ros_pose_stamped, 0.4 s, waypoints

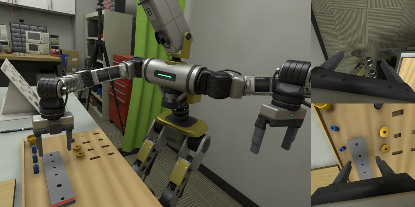R 535 -96 78, 0 0 -100, -97 25 0, 72. L 169 450 206, 0 0 -100, 86 -51 0, 110. Base. Camera 743 481 441, -74 -60 -30, -65 75 11
right_pose: {position: {x: 0.5350, y: -0.0955, z: 0.0777}, orientation: {x: 0.613, y: -0.790, z: -0.001, w: 0.002}}
right_gripper: {position: 0.0724}
left_pose: {position: {x: 0.1695, y: 0.4502, z: 0.2061}, orientation: {x: 0.868, y: 0.497, z: 0.002, w: 0.000}}
left_gripper: {position: 0.1100}
base: {forward: 0.0000, left: 0.0000, turn_left: 0.000}

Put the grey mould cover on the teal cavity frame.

right_pose: {position: {x: 0.5581, y: -0.0381, z: 0.0546}, orientation: {x: 0.614, y: -0.790, z: 0.000, w: -0.001}}
left_pose: {position: {x: 0.1695, y: 0.4503, z: 0.2061}, orientation: {x: 0.868, y: 0.497, z: 0.002, w: 0.000}}
base: {forward: -0.0001, left: 0.0000, turn_left: 0.000}
